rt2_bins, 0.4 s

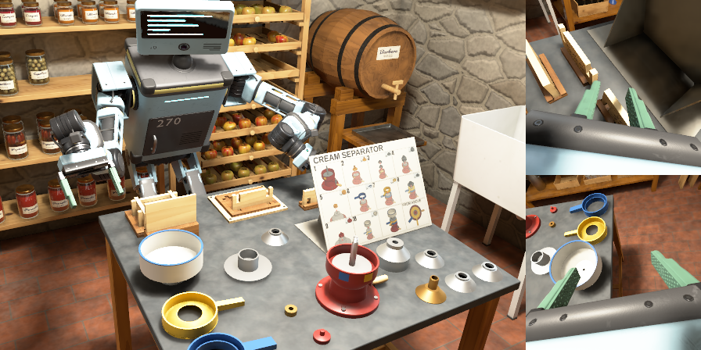R 705 -453 249, 75 12 -65, 15 -99 0, 110. L 607 335 105, 57 57 -60, 71 -70 1, 40. Base. Camera 1888 -671 892, -77 45 -44, 49 87 5

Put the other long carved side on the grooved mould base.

0 128 128 128 128 128 128 1 130 149 128 128 129 186 162 128 128 128
